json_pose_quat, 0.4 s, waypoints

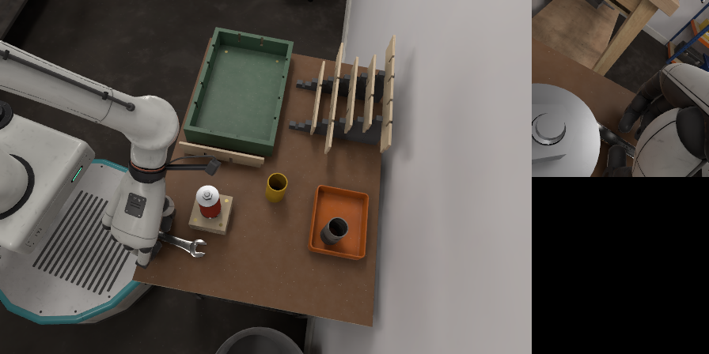R 471 32 -2, 1 0 -100, 2 -100 0, 9, tips 25 45 155, 25 88 157, 9 62 105, -14 57 94, -30 56 85. Camera 701 -68 772, -8 39 -92, 93 36 7
{"arm": {"position": [0.471, 0.032, -0.002], "rotation": [0.001, -1.000, -0.011, -0.004], "gripper": 0.009, "thumb": [0.025, 0.045, 0.155], "index": [0.025, 0.088, 0.157], "middle": [0.009, 0.062, 0.105], "ring": [-0.014, 0.057, 0.094], "little": [-0.030, 0.056, 0.085]}}

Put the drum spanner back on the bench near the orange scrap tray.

{"arm": {"gripper": 0.003, "thumb": [0.025, 0.049, 0.155], "index": [0.026, 0.081, 0.157], "ring": [-0.014, 0.058, 0.093]}}
